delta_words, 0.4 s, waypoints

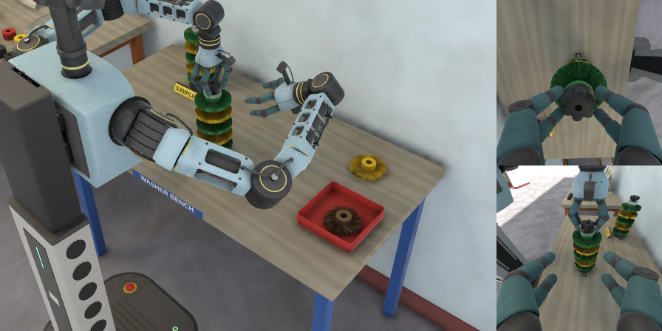R 30 943 1357, -72 47 51, 57 0 82, 67, tips 19 -41 131, 19 42 131, -19 42 131, -19 -42 131. L -110 987 1490, 0 100 0, -69 0 -72, 43, tips 19 30 131, 19 -30 131, -19 -30 131, -19 30 131. Base. Camera 1244, 0 66 75, 100 0 0

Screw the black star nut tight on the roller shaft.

R right 0 open 1t500500500i500500500m500500500r500500500 L right 0 ccw 60 close 7t500494500i500506500m500506500r500494500 B500500500
